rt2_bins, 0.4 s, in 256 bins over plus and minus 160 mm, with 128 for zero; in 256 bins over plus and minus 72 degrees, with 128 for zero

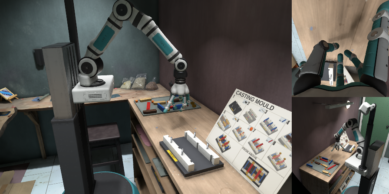R 550 -101 112, -2 -1 -100, 83 -56 -1, 22, tips 0 -19 147, 109 -35 132, 11 16 146, -11 16 147, -112 -36 130. Base. Camera 295 -1234 584, 6 94 -33, 100 -7 -3

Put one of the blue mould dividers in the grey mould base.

0 149 217 119 128 127 89 220 128 128 128 128 128 128 128 128 128 128 128 128 128 128 128 128 128 128
